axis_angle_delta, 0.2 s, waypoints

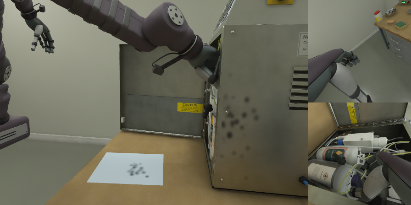R 86 -888 233, -15 -70 -70, 98 -21 0, 20, tips 16 17 140, 15 67 140, 7 36 76, -9 33 68, -22 33 59. L 482 -80 369, 0 0 -100, -100 0 0, 114, tips 15 24 137, 21 -109 141, 4 -109 141, -13 -110 136, -28 -111 118. Camera -512 -779 309, 97 15 -17, 16 -99 2

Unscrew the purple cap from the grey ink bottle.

right position: -0.1 -0.1 0.0; rotation: -0.91 -0.42 0.02 0.4; gripper: 2.7; thumb: -0.1 -0.5 0.0; index: 0.0 0.4 0.1; middle: 0.0 -0.1 0.4; ring: 0.0 -0.1 0.2; little: 0.0 -0.1 0.4
left position: 0.0 0.0 0.0; rotation: -0.99 -0.08 -0.07 0.1
